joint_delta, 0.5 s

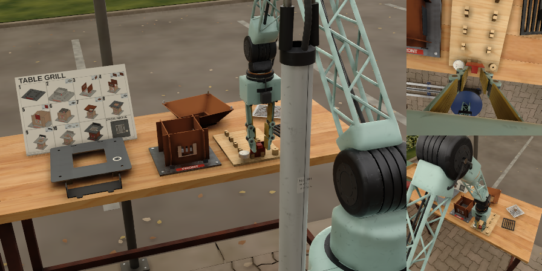R joints 2 38 113 0 28 -1, 736 -22 65, 1 0 -100, -1 -100 0, 38. Torso joints 150. Camera -765 568 852, 88 -23 -42, -27 -96 -5

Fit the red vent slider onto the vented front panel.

R500501499500501500462
